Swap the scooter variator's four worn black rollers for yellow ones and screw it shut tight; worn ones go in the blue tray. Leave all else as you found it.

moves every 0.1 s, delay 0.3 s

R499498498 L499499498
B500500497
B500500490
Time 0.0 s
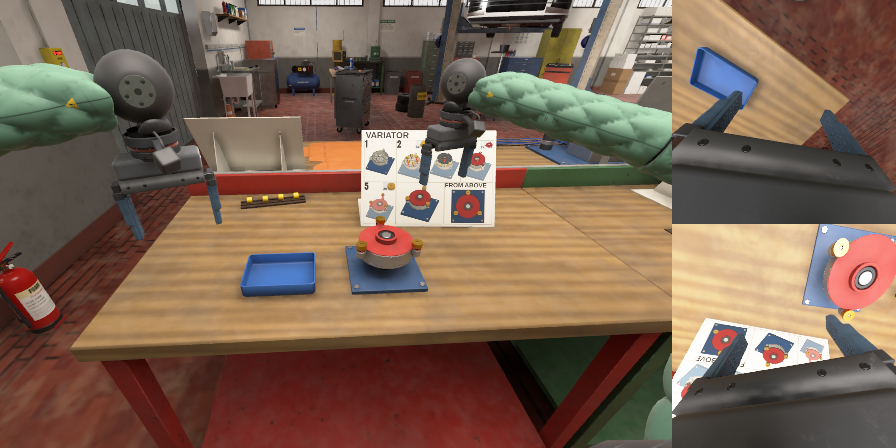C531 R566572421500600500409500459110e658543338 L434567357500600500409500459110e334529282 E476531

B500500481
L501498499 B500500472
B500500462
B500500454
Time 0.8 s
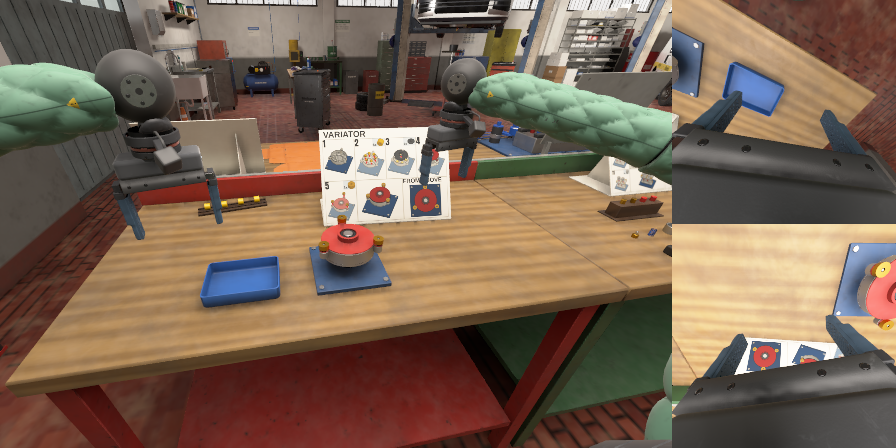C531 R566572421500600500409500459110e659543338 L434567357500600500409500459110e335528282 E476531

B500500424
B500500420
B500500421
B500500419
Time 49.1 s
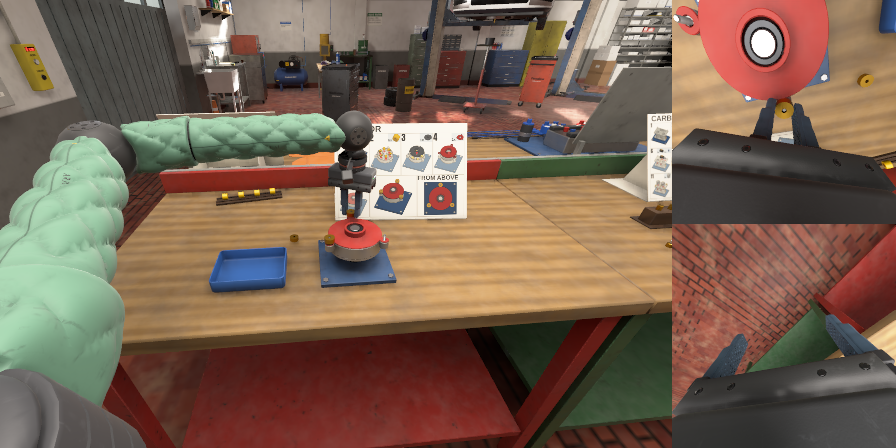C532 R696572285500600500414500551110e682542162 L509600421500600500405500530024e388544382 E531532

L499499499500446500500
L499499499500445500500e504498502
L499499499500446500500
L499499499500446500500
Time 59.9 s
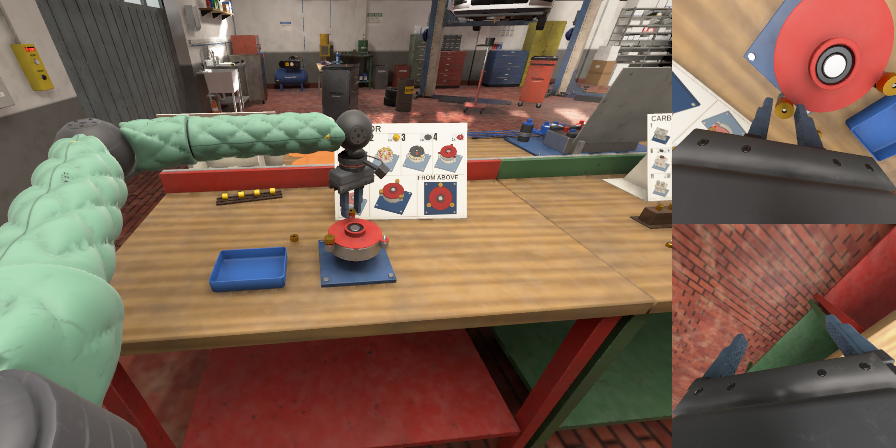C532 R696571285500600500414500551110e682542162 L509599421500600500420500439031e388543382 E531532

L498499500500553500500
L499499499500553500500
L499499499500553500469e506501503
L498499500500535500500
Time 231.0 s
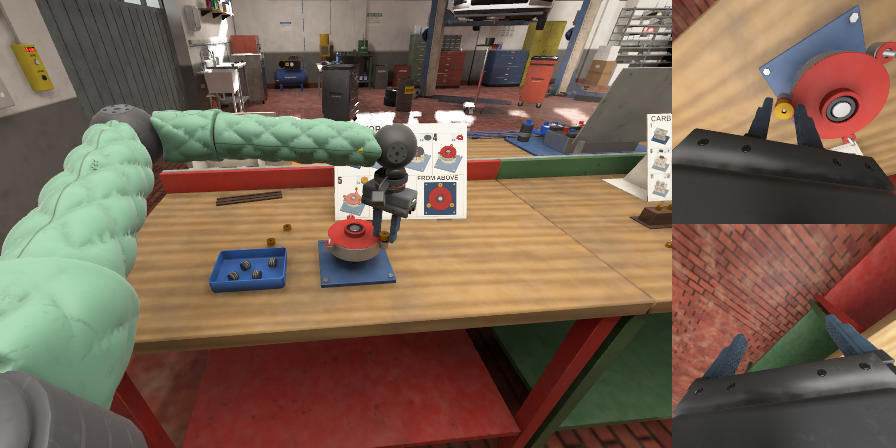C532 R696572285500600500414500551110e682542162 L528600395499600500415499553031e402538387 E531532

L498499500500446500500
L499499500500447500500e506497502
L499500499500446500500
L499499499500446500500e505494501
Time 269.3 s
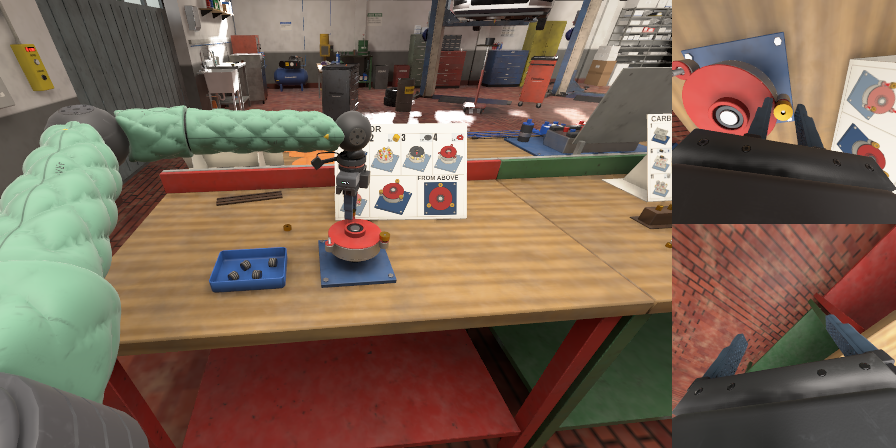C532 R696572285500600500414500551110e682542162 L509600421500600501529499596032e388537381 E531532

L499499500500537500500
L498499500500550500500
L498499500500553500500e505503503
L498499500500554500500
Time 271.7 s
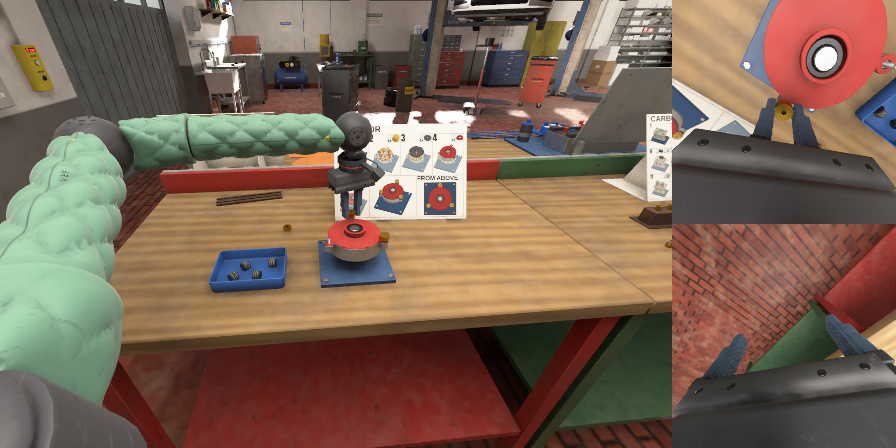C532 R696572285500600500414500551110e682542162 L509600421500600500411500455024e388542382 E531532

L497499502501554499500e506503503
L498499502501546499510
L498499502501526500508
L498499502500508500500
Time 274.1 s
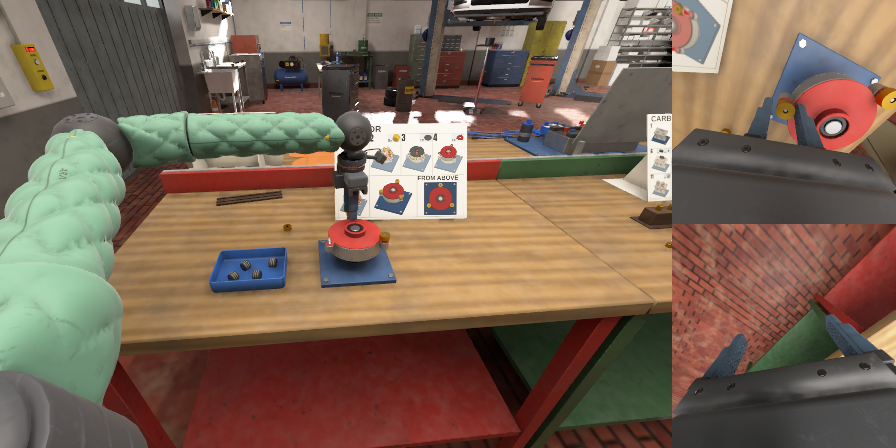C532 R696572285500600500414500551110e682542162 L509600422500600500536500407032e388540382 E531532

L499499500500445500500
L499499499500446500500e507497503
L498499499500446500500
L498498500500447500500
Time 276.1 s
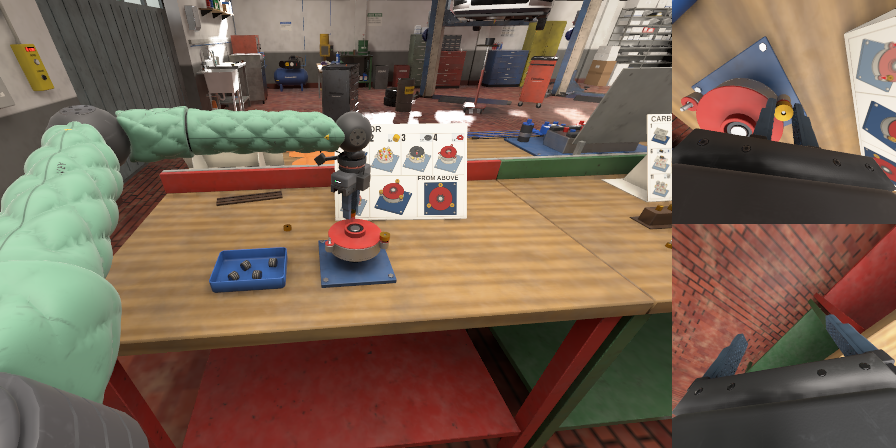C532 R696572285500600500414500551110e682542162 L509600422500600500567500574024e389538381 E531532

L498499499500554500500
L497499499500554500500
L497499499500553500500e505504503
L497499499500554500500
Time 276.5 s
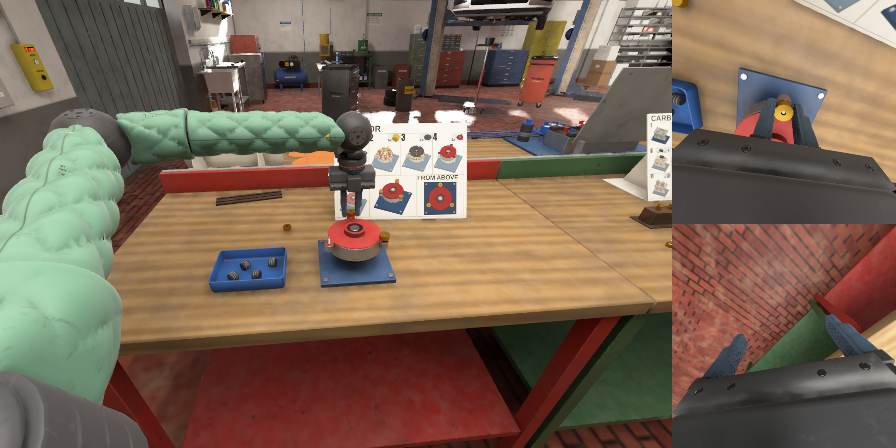C532 R696572285500600500414500551110e682542162 L509600422500600500600500501024e388538381 E531532

L496499499500553500500e506502503
L496499500500555500500e503502502
L496499500500554500500e505504503
L496499500500554500500e505504503
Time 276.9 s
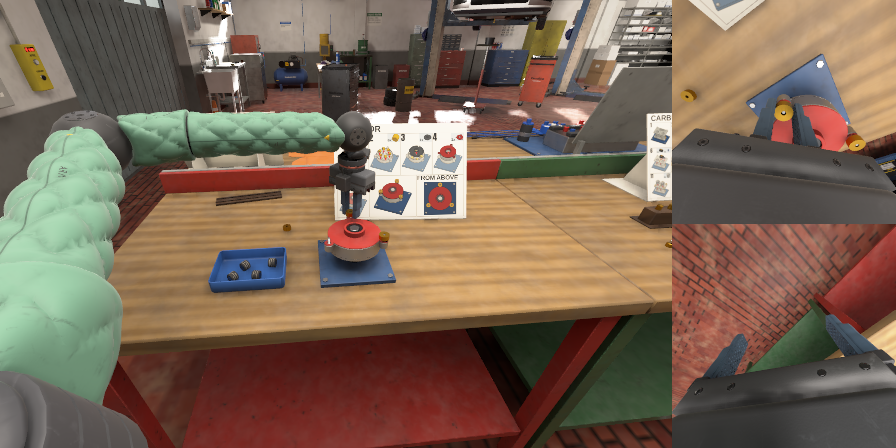C532 R696572285500600500414500551110e682542162 L509600421500600500569500428024e388540382 E531532

L496499501500553500500e505504503
L495499501500553500500e506502503
L495499501501554500500e506503503
L495499502501555500500e506502503
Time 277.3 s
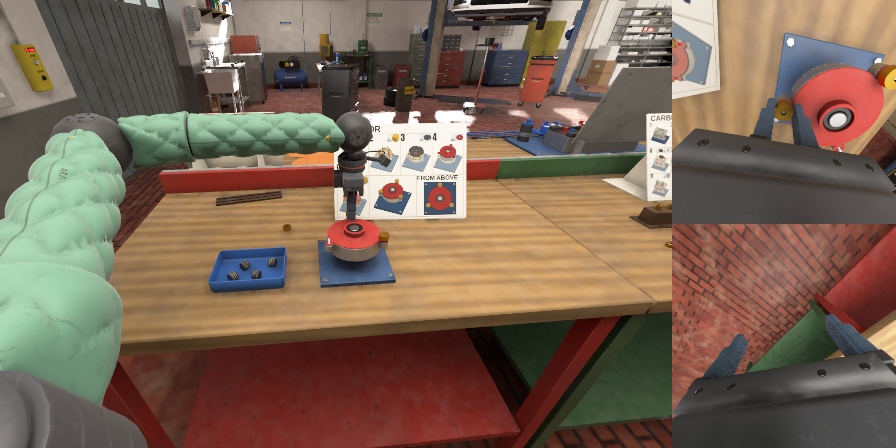C532 R696572285500600500414500551110e682542162 L509600421500600500494500400024e388541382 E531532

L496499502501553501500
L496499502501553500500
L496499502501554500500
L496499502501554500500e506502503
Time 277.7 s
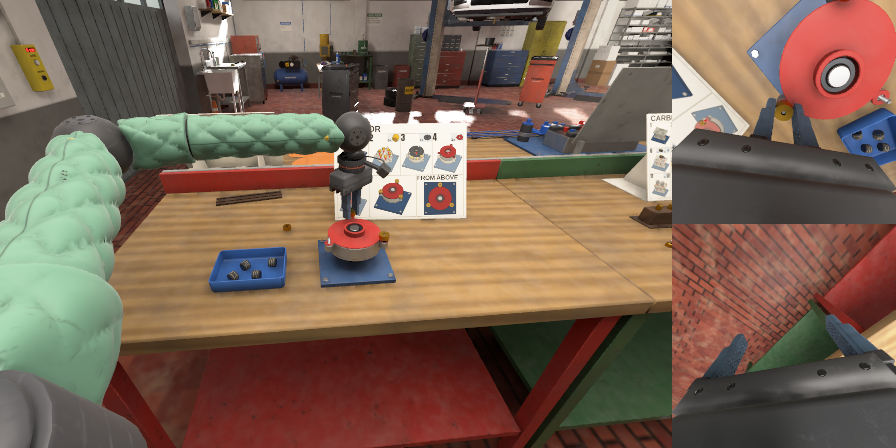C532 R696572285500600500414500551110e682542162 L509600421501600499423500436024e388542382 E531532

L497499503501554500500e506500503
L497499503501554500500
L497499502501553500510e506502503
L498499502501539500508
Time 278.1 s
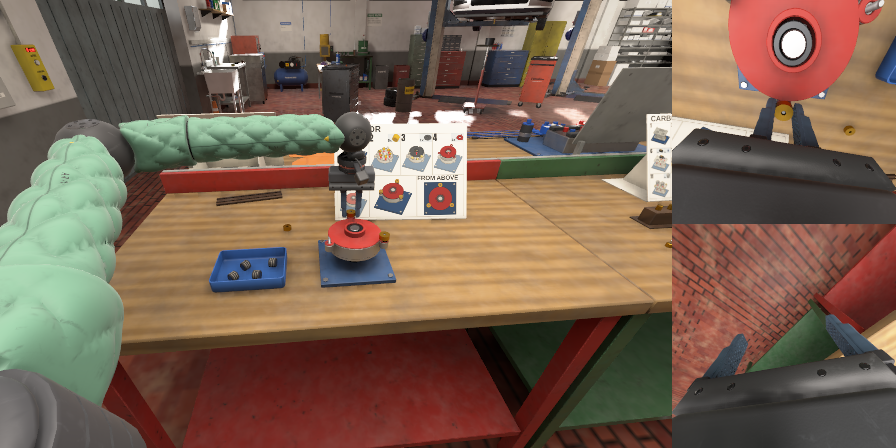C532 R696572286500600500414500551110e682542162 L509600421500600499401500511023e388543382 E531532

L498499502501518499500
hold
hold
L499498499500486500500
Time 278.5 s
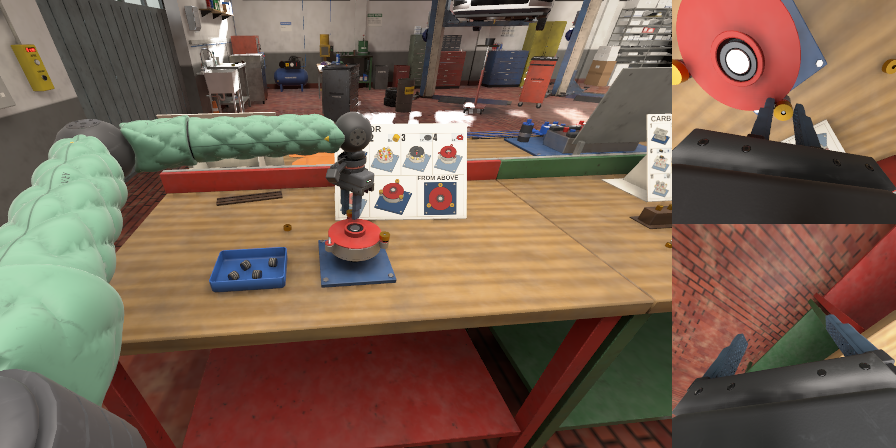C532 R696572286500600500414500551110e682542162 L509600422500600500434500575034e388543382 E531532

L499498499500464500500
L499499500500450500500e507497503
L499499500500446500500
L499499500500446500500
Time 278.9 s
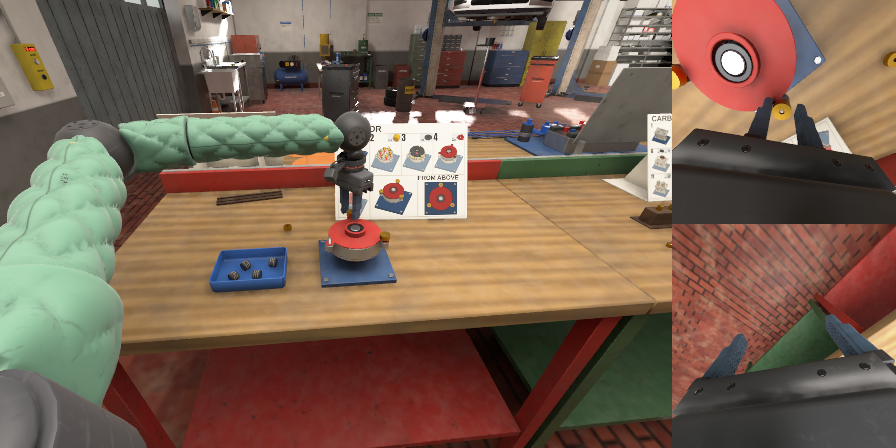C532 R696571285500600500414500551110e682542162 L509600421500600500430500572031e388544382 E531532

L498499499500446500500e506500503
L498499499500446500500
L498499499500445499500e505497502
L498499500500446499500
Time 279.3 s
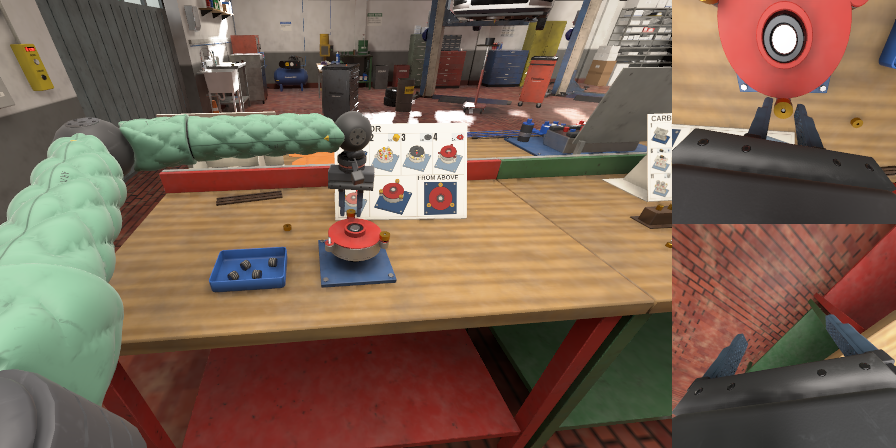C532 R696571285500600500414500551110e682542162 L509600422500600500400500502031e388543382 E531532

L499498500500447500500
L499499499500447500500e507497503
L499499499500447500500
L498498500500447500500
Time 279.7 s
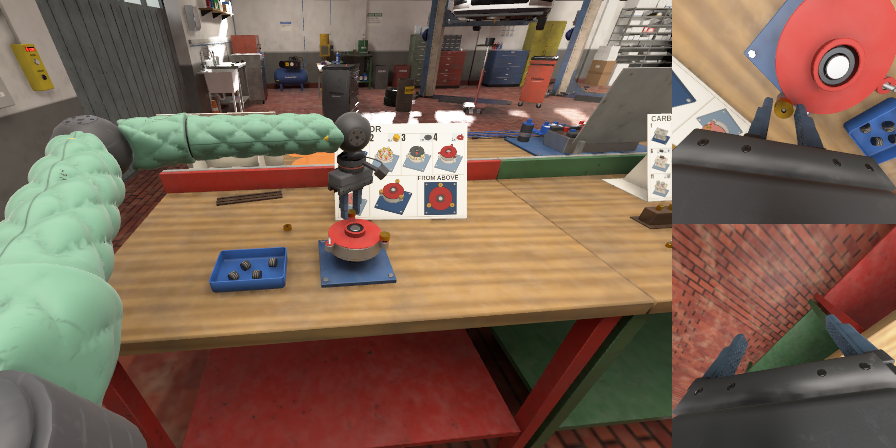C532 R696572285500600500414500551110e682542162 L509600422500600500430501428031e388542382 E531532

L498499500500446499500e504499502
L498499499500446499500
L499498499500446500500
L499499500500447500500e507498503
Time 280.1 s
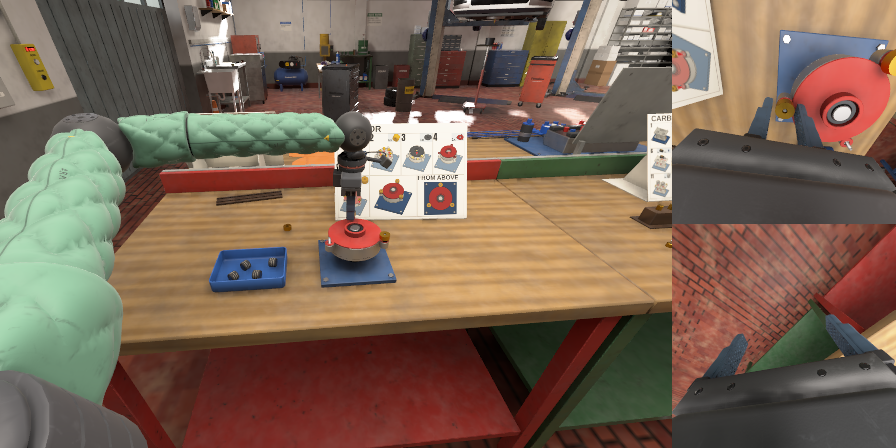C532 R696571285500600500414500551110e682542162 L509600422500600500504500400031e388541382 E531532

L499499500500446500500
L499499500500446500500
L499499499500446500500e507497503
L498499499500447500500
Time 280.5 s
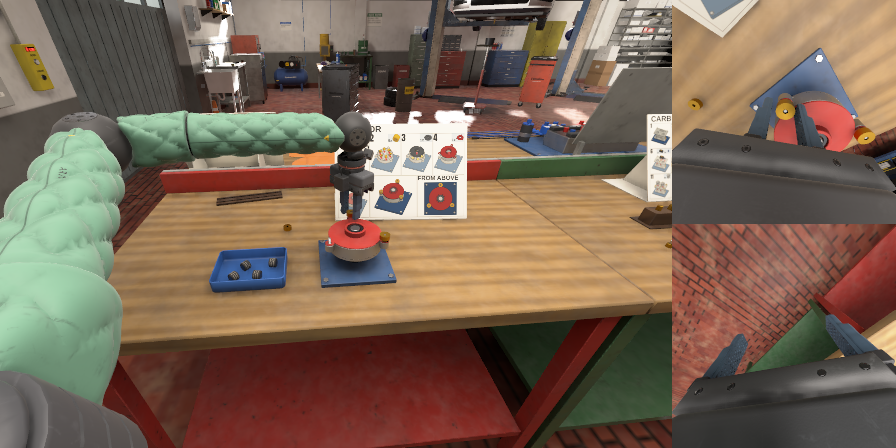C532 R696572285500600500414500551110e682543162 L509600421500600500568500427031e388540382 E531532

L498498500500446500500
L498499500500445500500e507497503
L499499500500446500500
L499499499500446500500
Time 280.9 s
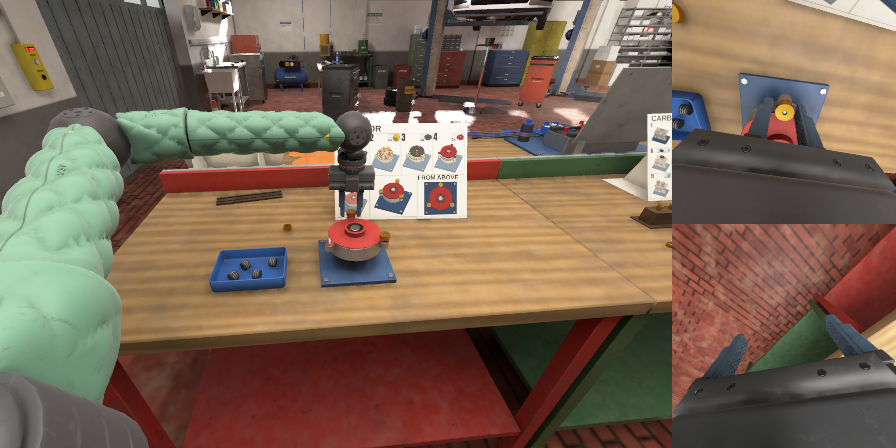C532 R696571285500600500414500551110e682542162 L509600421500600500600500509031e388538381 E531532

L499499499500446499500e505498502
L498499500500453499468
L498498500500473500500
hold
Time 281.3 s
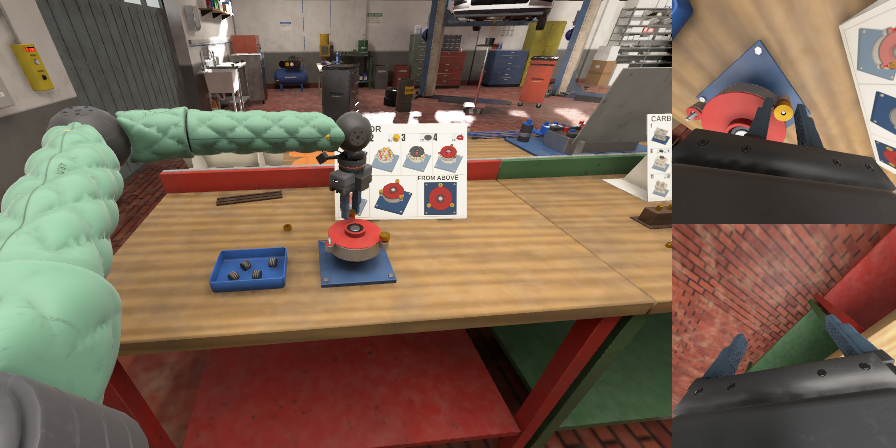C532 R696572285500600500414500551110e682542162 L509600422500600500561500580031e389538381 E531532

L499499499
hold
hold
L499499500500507500500
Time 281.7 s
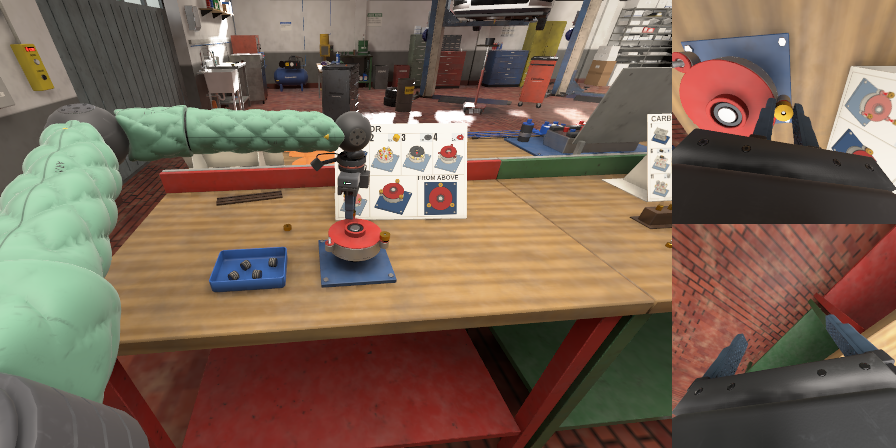C532 R696571285500600500414500551110e682542162 L509600421500600500521500598024e389537381 E531532

L499499500500527500500
L499499500500546500500e505502503
L499499500500554500500
L499499499500554500500
L499499499500555500500e505503503
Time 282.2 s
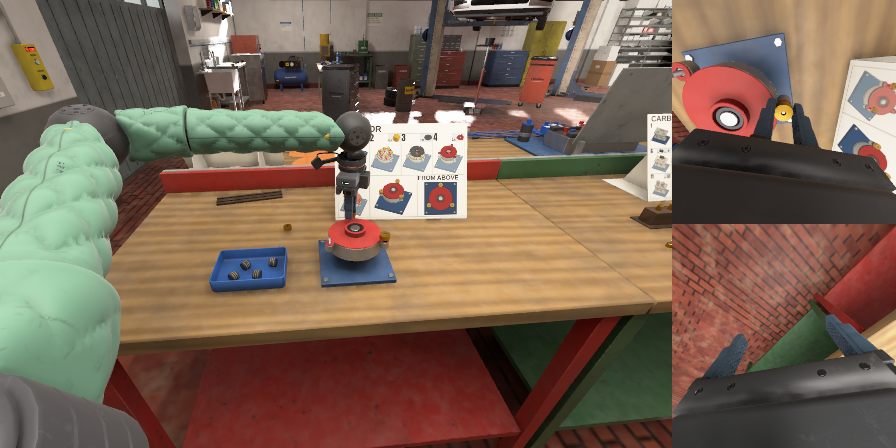C532 R696571285500600500414500551110e682542162 L509600422500600500537500593023e388537381 E531532

L498499499500553500500
L498499499500553500500
L498499498500553500500e505503503
L497499498500553500500
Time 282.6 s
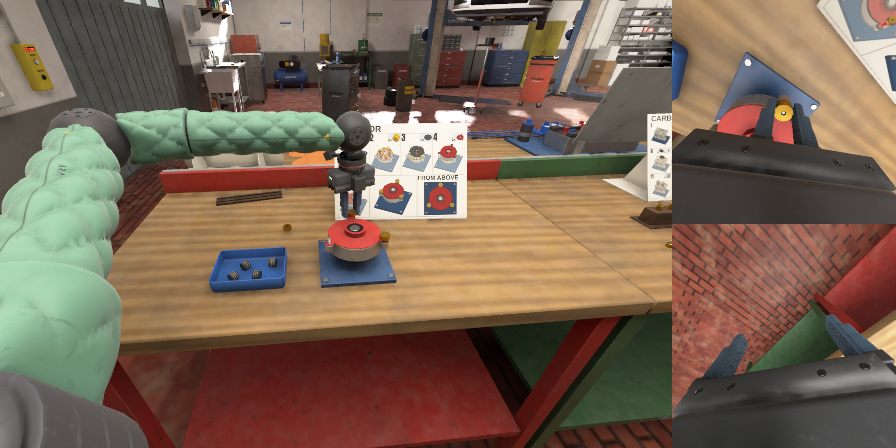C532 R696572285500600500414500551110e682542162 L509600422500600500593500536023e388538381 E531532

L497499499500553500500
L496499499500554500500e506502503
L496499499500554500500e506501503
L496499499500553500500e506501503
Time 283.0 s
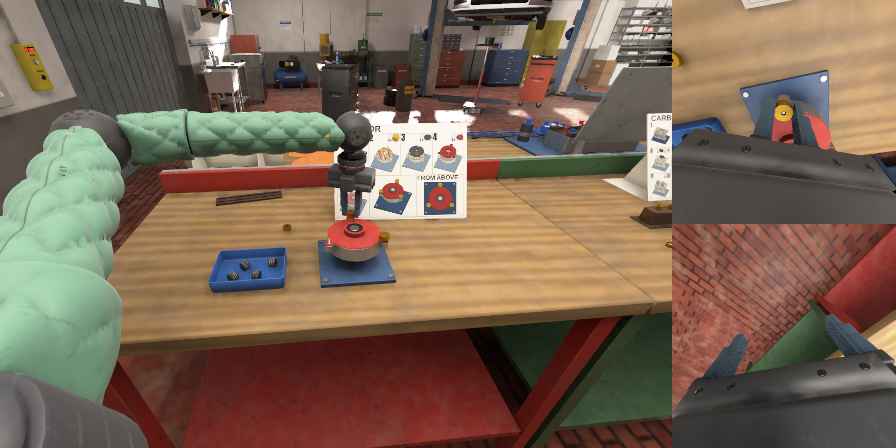C532 R696572285500600500414500551110e682542161 L509600421500600500590500457023e388540381 E531532

L495499500500555500500
L495499500501554501500
L495499501501554501500
L495499501500554501500e506500503
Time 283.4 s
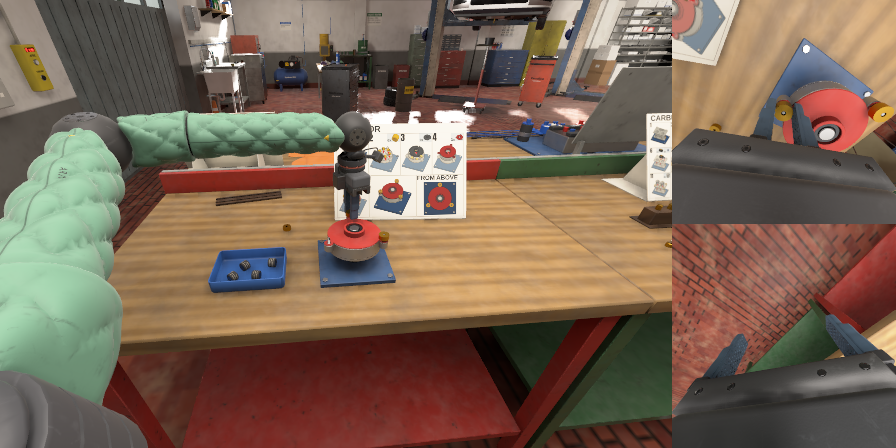C532 R696572285500600500414500551110e682542162 L509600421501600500530500405023e388540382 E531532

L495499501501554501500
L495499502501554500500
L495499502501554500500e506502503
L496499503501553500500
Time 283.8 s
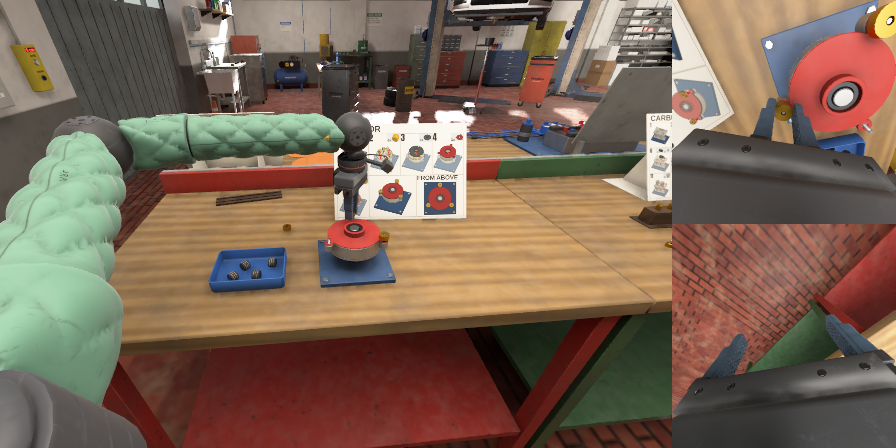C532 R696571285500600500414500551110e682542162 L509600421501600500451500413023e388541382 E531532

L496499503501553500500
L496499503501554500500e506502503
L497499503501552500500e506501503
L497499502501549500500
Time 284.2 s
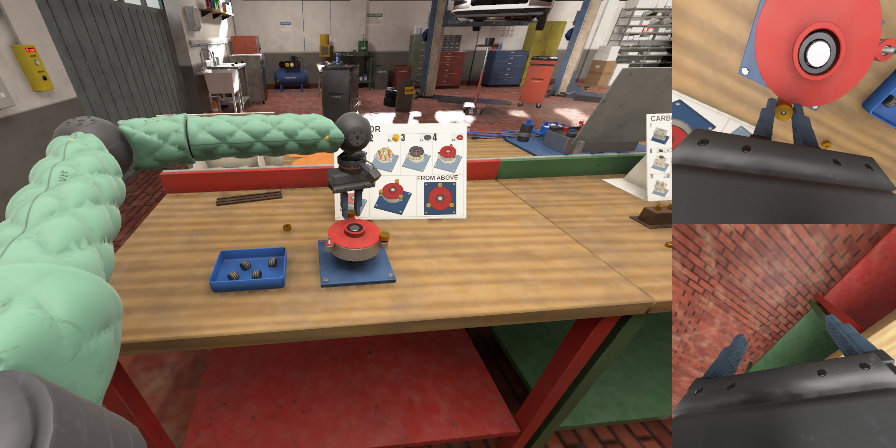C532 R696571286500600500414500551110e682542162 L509600421501600499403500476023e388542382 E531532

L497499500501538500500
L496499499501527500500
L496499500501514500500
L496499500
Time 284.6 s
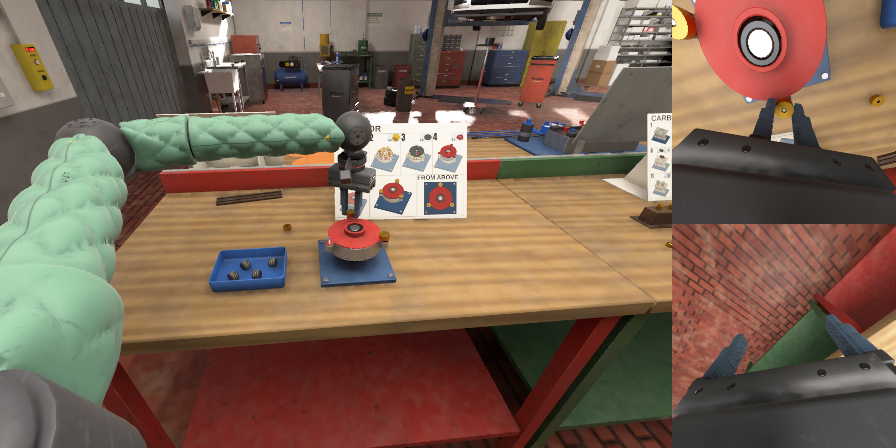C532 R696572285500600500414500551110e682542162 L509600422501600499414501551024e388543382 E531532

L496499500500501501500
hold
L497499500500503501500
L496499500500515501500e506499503
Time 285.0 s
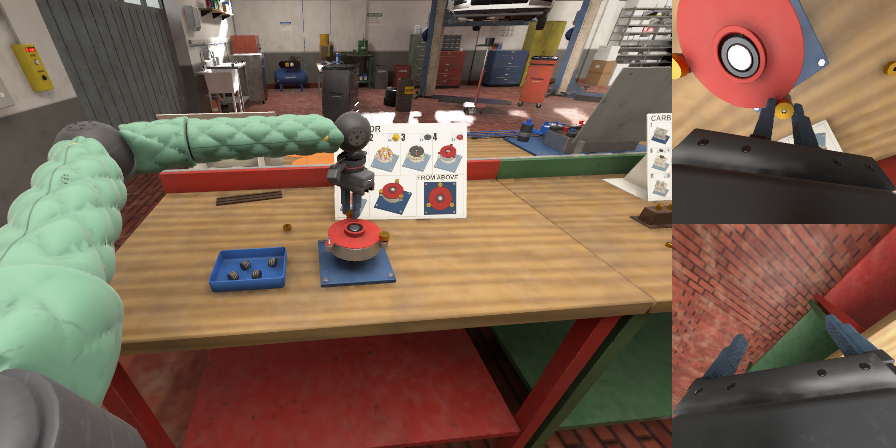C532 R696571285500600500414500551110e682542162 L509600421501600500428501570024e388544382 E531532

L497499500500524500500e507497503
L497499501500517500500
hold
hold
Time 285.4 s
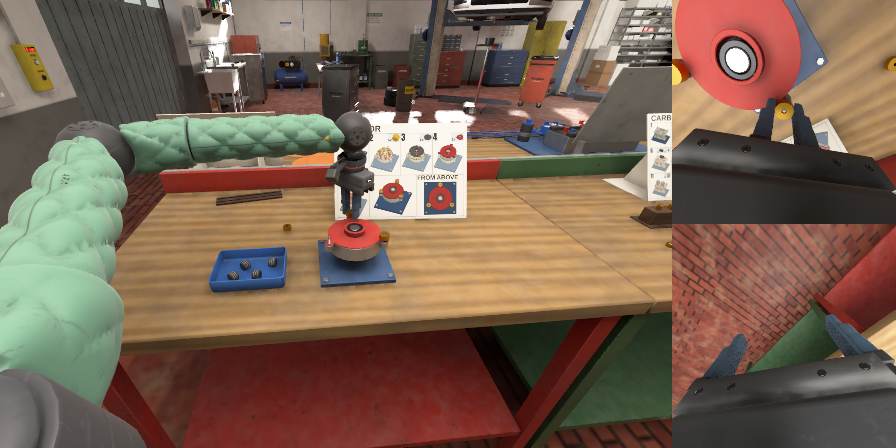C532 R696571285500600500414500551110e682542162 L509600421500600500435500576024e388544382 E531532

hold
L499499500500500500500
hold
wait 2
L499499499
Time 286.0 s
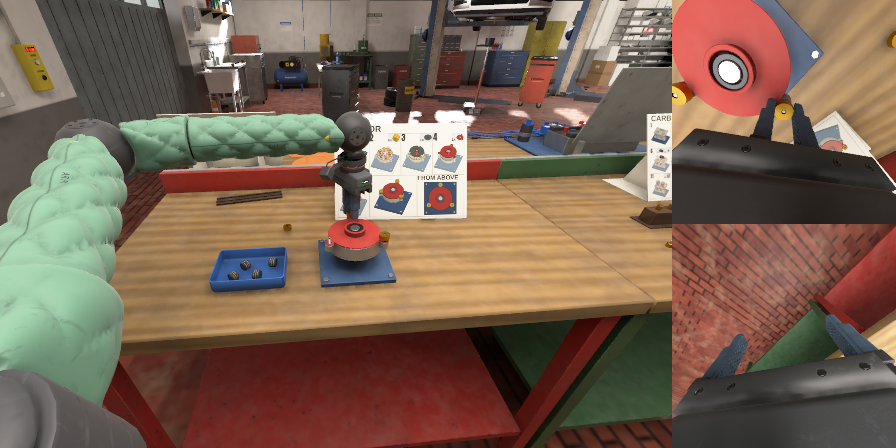C532 R696571285500600500414500551110e682542162 L509600421500600499448501585024e388543382 E531532

hold
hold
hold
L499499499500500500512
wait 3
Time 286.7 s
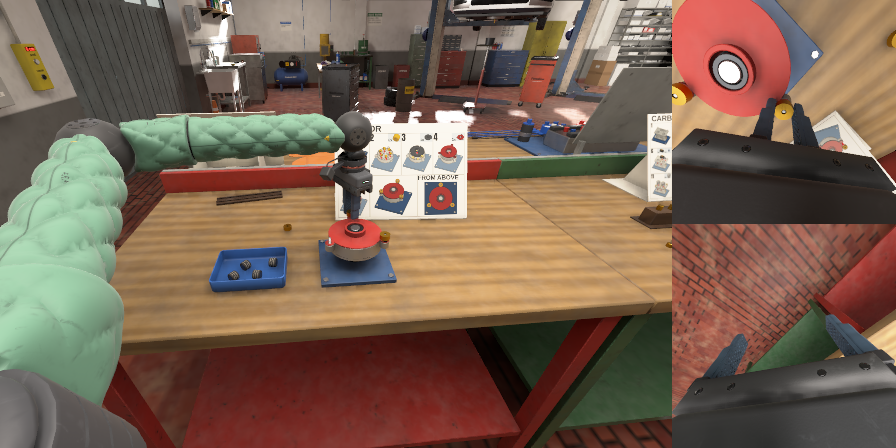C532 R696571285500600500414500551110e682542162 L509600421500600500448501585024e388543382 E531532

hold
L498494501500496500500
L497487501501490500506
L496480501501475500500
L494474502500459500500
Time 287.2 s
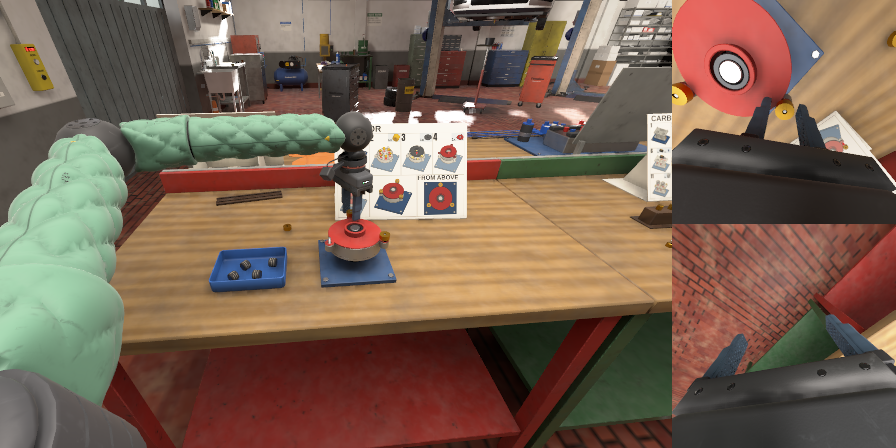C532 R696571285500600500414500551110e682542162 L509600421500600499448501585036e388543382 E531532

L486478505500451500500e498492498
L477489508500449500500e490494494
L465497512500448499500e482500490
L455500517500447499500
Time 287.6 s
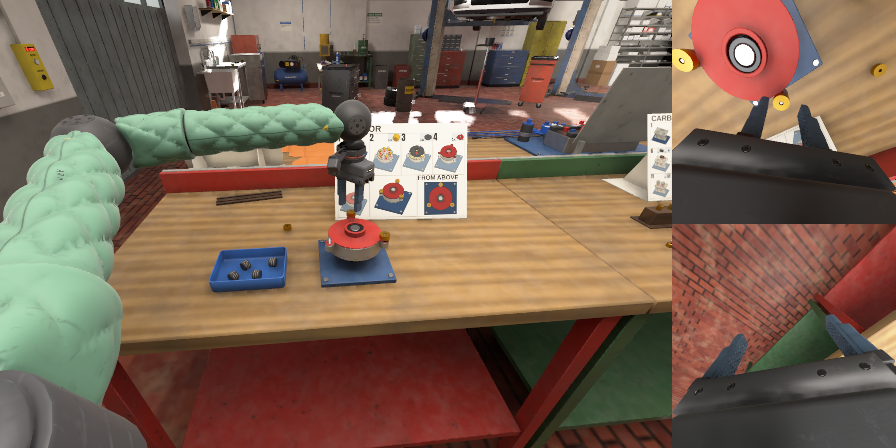C532 R696571285500600500414500551110e682542162 L508593422500600500420500560042e388541381 E531532

L450507519500449500500
L448517520500449500500
L450531519500450500500e478512486
L451544519500449500500
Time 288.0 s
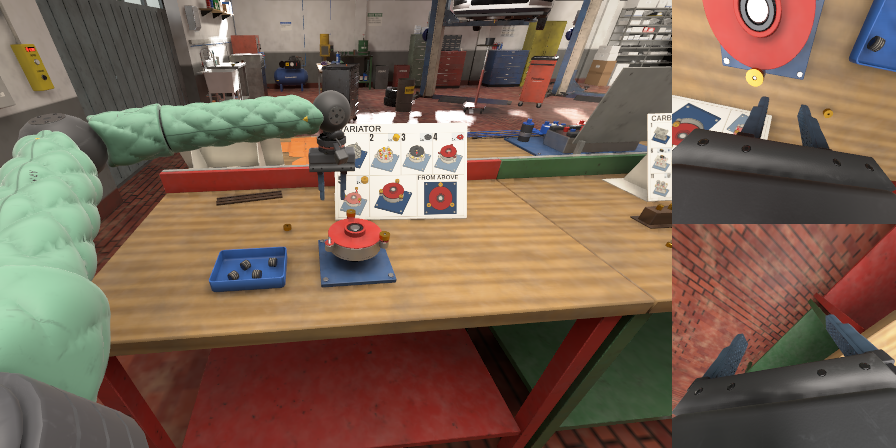C532 R696571285500600500414500551110e682542162 L495590427501600500401501487042e378540376 E531532

L458547516500449500500
L467543512500448500500
L478530507500447500500e496506497
L489515503500448500500
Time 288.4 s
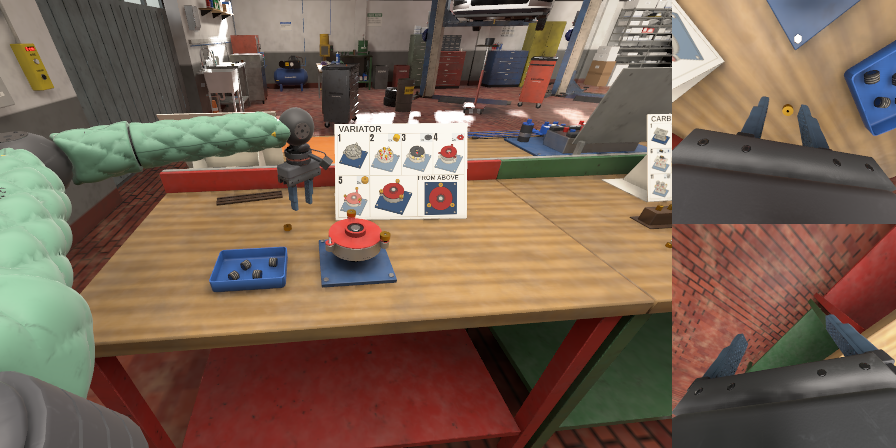C532 R696571285500600500414500551110e683542162 L473604436500600500439500421042e366546368 E531532

L496503501501452500500
L499501499500458500500
L500499499500473500500
L500499499500488500500
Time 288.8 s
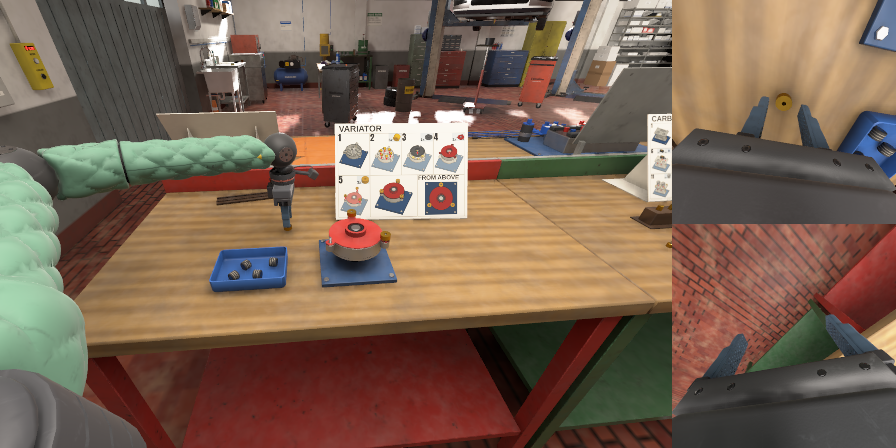C532 R696571285500600500414500551110e683542162 L463617440501600500514499401042e362550365 E531532

hold
hold
L499498499
hold
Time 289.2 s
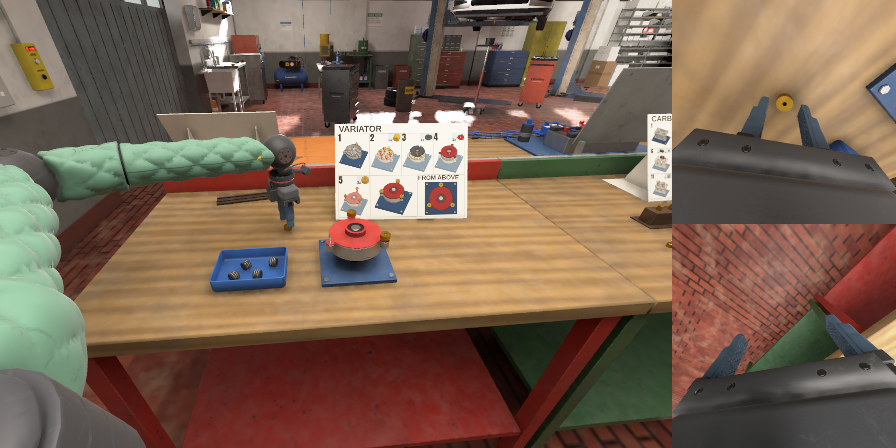C532 R696571285500600500414500551110e683542162 L463618440501600500554500416042e361551365 E531532

hold
L500498499
hold
L500498499
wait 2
L500507499
L500514498500501501500
L499513498
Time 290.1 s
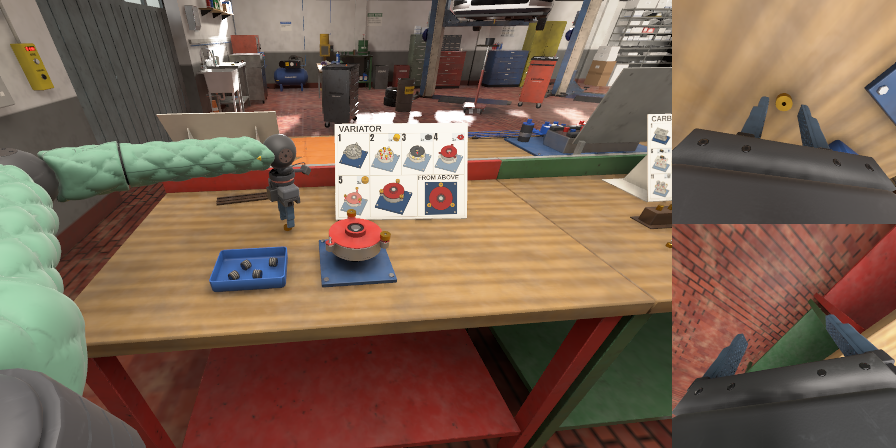C532 R696571285500600500414500551110e683542162 L463618440501600500554500416042e361551365 E531532

L499507499501500500460
L499502500501500500460
L499500499500500500460
L500499499500500500475
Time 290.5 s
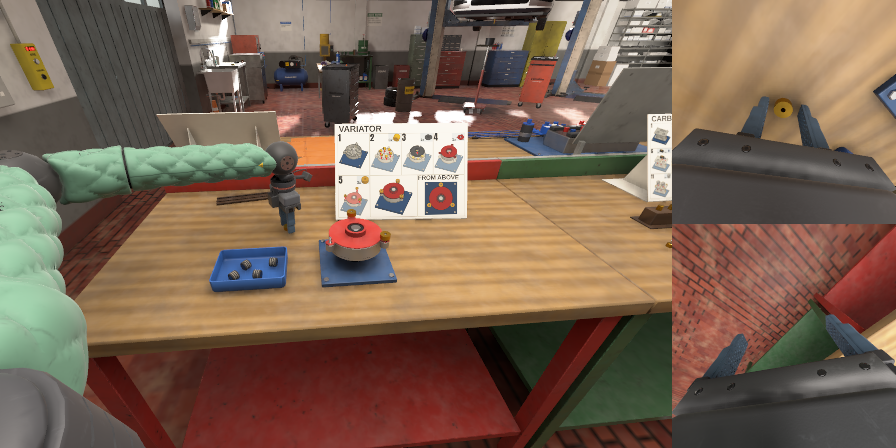C532 R696571285500600500414500551110e683542162 L463623440500600500553500415042e362552365 E531532

hold
hold
hold
hold
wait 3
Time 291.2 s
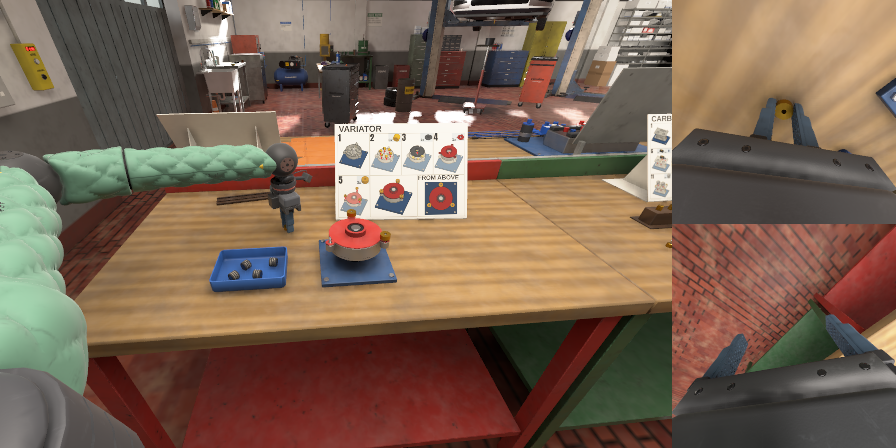C532 R696571285500600500414500551110e683542162 L463623440499600500553501415023e362552365 E531532

hold
hold
L499500499
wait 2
L499491499500493500500
L500480498500485500500e504493503
L504461494500472499500e503489502
L508446487500460500500e503488502
L515442476500455500500e505487503
L521446468500457500500e506486504
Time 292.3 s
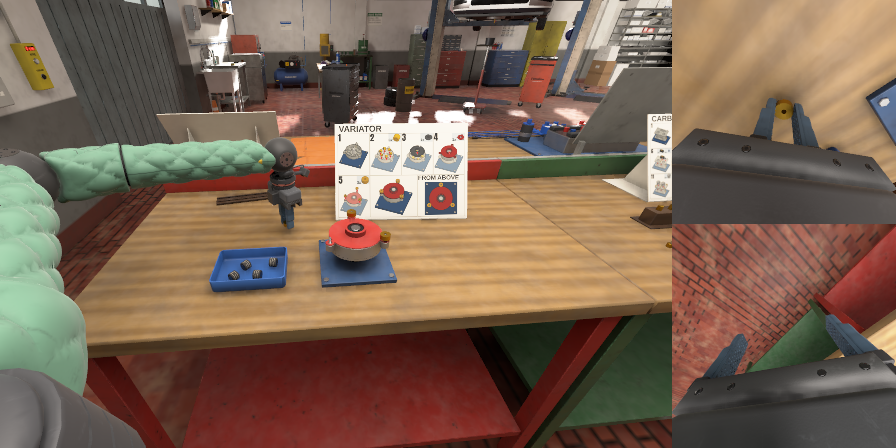C532 R696571285500600500414500551110e683543162 L463618439500600500566500425023e361551364 E531532

L527458460500457500500e510488507
L530474456499458500500e512490509
L532485453499458500500e513492510
L531493453499459500500e515492511
